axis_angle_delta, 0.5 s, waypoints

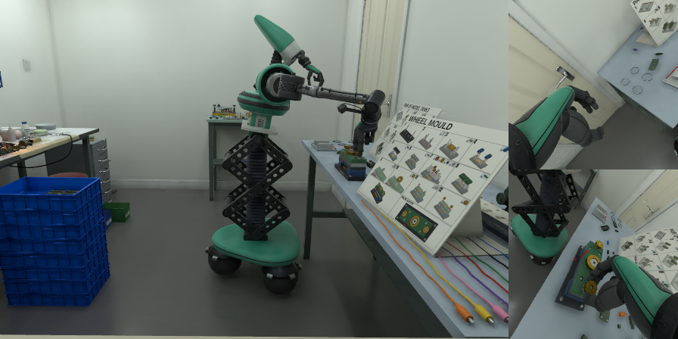R 335 -615 904, 1 1 -100, 13 99 1, 23, tips 15 27 125, 24 65 126, 6 66 125, -10 40 66, -21 39 59. L 335 347 1124, 1 0 -100, -96 26 -1, 36, tips 15 -21 124, 24 -72 125, 6 -73 126, -10 -40 66, -21 -39 60. Base. Camera -78 -1841 1164, 2 97 -26, 100 -1 2

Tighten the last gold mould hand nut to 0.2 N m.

right position: 0.0 0.0 0.0; rotation: 0.01 0.01 -1.00 45.7; gripper: 0.4; thumb: 0.3 2.4 -0.9; index: -0.2 -1.4 -0.4; middle: -0.1 -1.1 -0.5; ring: 0.0 0.1 -0.5; little: 0.1 0.1 -0.5
left position: -0.1 0.0 -0.1; gripper: 3.6; thumb: 0.0 0.0 0.0; index: 0.0 0.0 0.0; middle: -0.1 0.0 0.0; ring: 0.0 0.0 -0.1; little: 0.0 0.0 0.0
base: 0.0 0.0 0.0
